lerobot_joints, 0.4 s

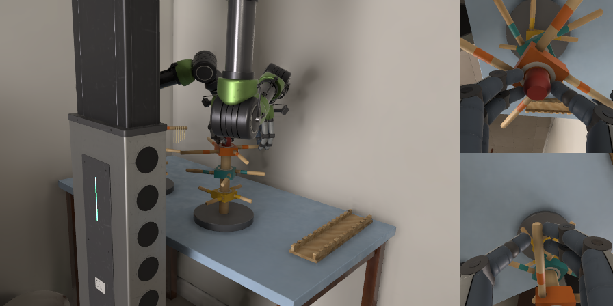R joints -22 -9 117 26 -77 140, 407 -43 245, 0 0 -100, -46 -89 0, 13, tips 0 -15 145, 12 15 146, -12 15 147. L joints -55 -23 132 -28 -80 -125, 280 4 275, 0 -14 -99, 100 0 0, 29, tips 0 25 144, 12 -23 147, -12 -20 146. Torso joints 817. Base. Camera -688 -888 582, 72 65 -26, 68 -74 4
{"right_j1.pos": -21.6, "right_j2.pos": -9.2, "right_j3.pos": 116.6, "right_j4.pos": 25.7, "right_j5.pos": -76.5, "right_j6.pos": 139.6, "right_grip.pos": 10, "right_thumb_x.pos": 0.0, "right_thumb_y.pos": -15.4, "right_thumb_z.pos": 145.3, "right_index_x.pos": 11.5, "right_index_y.pos": 14.7, "right_index_z.pos": 146.5, "right_middle_x.pos": -11.5, "right_middle_y.pos": 14.9, "right_middle_z.pos": 146.7, "left_j1.pos": -55.0, "left_j2.pos": -22.6, "left_j3.pos": 132.1, "left_j4.pos": -28.0, "left_j5.pos": -79.9, "left_j6.pos": -124.5, "left_grip.pos": 23, "left_thumb_x.pos": 0.0, "left_thumb_y.pos": 24.5, "left_thumb_z.pos": 144.1, "left_index_x.pos": 11.5, "left_index_y.pos": -23.0, "left_index_z.pos": 146.7, "left_middle_x.pos": -11.5, "left_middle_y.pos": -20.0, "left_middle_z.pos": 146.1, "t1.pos": 816.8, "forward.pos": 0.0, "left.pos": 0.0, "turn_left.pos": 0.0}

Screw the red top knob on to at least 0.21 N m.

{"right_j1.pos": -21.6, "right_j2.pos": -9.2, "right_j3.pos": 116.5, "right_j4.pos": 25.7, "right_j5.pos": -76.5, "right_j6.pos": 139.6, "right_grip.pos": 10, "right_thumb_x.pos": 0.0, "right_thumb_y.pos": -15.5, "right_thumb_z.pos": 145.2, "right_index_x.pos": 11.5, "right_index_y.pos": 12.8, "right_index_z.pos": 145.7, "right_middle_x.pos": -11.5, "right_middle_y.pos": 14.8, "right_middle_z.pos": 146.2, "left_j1.pos": -62.2, "left_j2.pos": -15.9, "left_j3.pos": 127.1, "left_j4.pos": -42.7, "left_j5.pos": -106.4, "left_j6.pos": -91.6, "left_grip.pos": 24, "left_thumb_x.pos": 0.0, "left_thumb_y.pos": 27.6, "left_thumb_z.pos": 146.0, "left_index_x.pos": 11.5, "left_index_y.pos": -16.5, "left_index_z.pos": 146.7, "left_middle_x.pos": -11.5, "left_middle_y.pos": -20.9, "left_middle_z.pos": 146.3, "t1.pos": 816.8, "forward.pos": -0.1, "left.pos": -0.1, "turn_left.pos": 0.0}
